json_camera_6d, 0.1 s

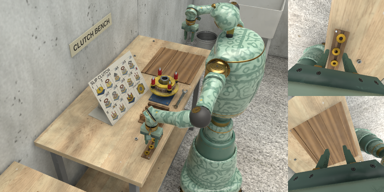R 323 -411 2175, 1 78 63, 81 37 -46, 43. L 40 256 1634, 0 77 63, -91 -26 33, 44. Base. Camera 1273, -1 -78 -63
{"right": {"position": [0.323, -0.411, 2.175], "rotation": [0.584, -0.515, 0.627, 0.811, 0.366, -0.456], "gripper": 0.043}, "left": {"position": [0.040, 0.256, 1.634], "rotation": [-0.420, 0.577, -0.701, -0.907, -0.263, 0.328], "gripper": 0.044}, "base": [0.000, 0.000, 0.000]}

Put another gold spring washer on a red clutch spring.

{"right": {"position": [0.323, -0.411, 2.175], "rotation": [0.584, -0.515, 0.627, 0.811, 0.365, -0.456], "gripper": 0.043}, "left": {"position": [0.040, 0.263, 1.641], "rotation": [-0.413, 0.573, -0.709, -0.911, -0.254, 0.325], "gripper": 0.044}, "base": [0.000, 0.000, 0.000]}
